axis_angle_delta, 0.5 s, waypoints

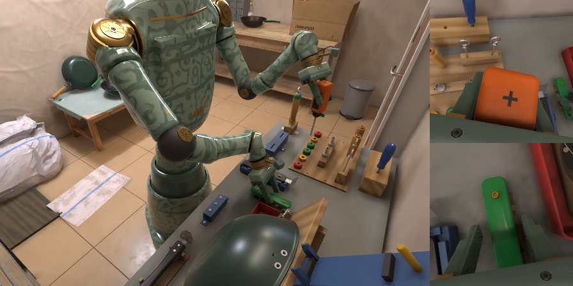R 494 -36 36, 49 -1 -87, 1 -100 2, 50. L 528 235 301, 60 -23 -77, -35 -94 1, 42. Base. Camera 667 -634 700, -46 66 -60, 82 57 0

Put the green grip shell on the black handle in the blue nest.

right position: 0.0 0.0 -0.2; rotation: 0.02 -0.81 -0.59 0.3; gripper: 2.3
left position: 0.0 0.0 0.1; gripper: 3.2
base: 0.0 0.0 0.0
